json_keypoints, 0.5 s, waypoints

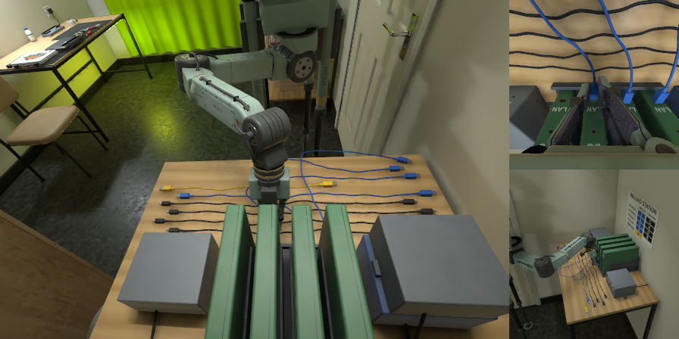R 759 -142 69, 25 -3 -97, 13 99 0, 14. Camera 1054 -142 592, -67 -5 -74, 5 99 -11
{"arm": {"points": [728.7, -137.7, 184.7, 757.1, -158.4, 68.8, 761.4, -124.8, 68.8]}}

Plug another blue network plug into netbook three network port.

{"arm": {"points": [740.5, -138.7, 184.0, 770.3, -152.6, 68.2, 772.8, -132.8, 68.2]}}
